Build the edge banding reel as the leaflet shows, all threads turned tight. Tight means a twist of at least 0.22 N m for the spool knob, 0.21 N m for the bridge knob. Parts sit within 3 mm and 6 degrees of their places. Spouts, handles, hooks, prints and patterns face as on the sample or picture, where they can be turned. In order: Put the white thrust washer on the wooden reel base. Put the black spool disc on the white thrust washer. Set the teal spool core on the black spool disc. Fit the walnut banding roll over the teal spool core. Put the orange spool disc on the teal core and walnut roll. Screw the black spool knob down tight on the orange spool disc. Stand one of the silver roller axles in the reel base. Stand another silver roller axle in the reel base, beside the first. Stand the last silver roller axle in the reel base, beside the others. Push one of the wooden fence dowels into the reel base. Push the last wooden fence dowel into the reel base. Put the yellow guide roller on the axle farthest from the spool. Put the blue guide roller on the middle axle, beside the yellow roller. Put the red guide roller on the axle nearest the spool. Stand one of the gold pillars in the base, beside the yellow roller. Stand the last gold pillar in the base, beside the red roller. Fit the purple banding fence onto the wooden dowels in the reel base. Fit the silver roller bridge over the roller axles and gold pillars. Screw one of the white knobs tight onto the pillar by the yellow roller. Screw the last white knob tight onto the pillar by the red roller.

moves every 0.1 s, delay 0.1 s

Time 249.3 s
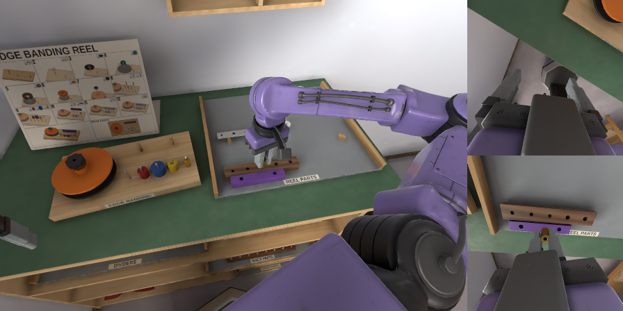C552 R517625342501600500588499547017e598568322 L392612279500600500586500551094e443507235 E469552

R426491496500479501500e433481534
R425491496500479501500e431485528
R425491496500479501500e429489522
R425491496500479501500e428492516
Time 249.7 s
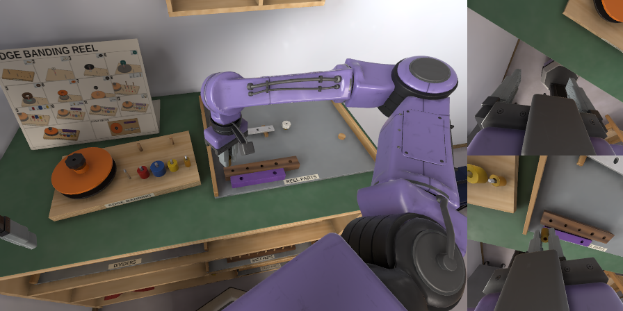C552 R494622341501600500575499567017e576560334 L392612279500600500586500551094e443507234 E469552

R425491496500479501500e428495510
R425492496500479502500e429499505
R425493496500479501500e429501499
R425493496500479501500e429505494
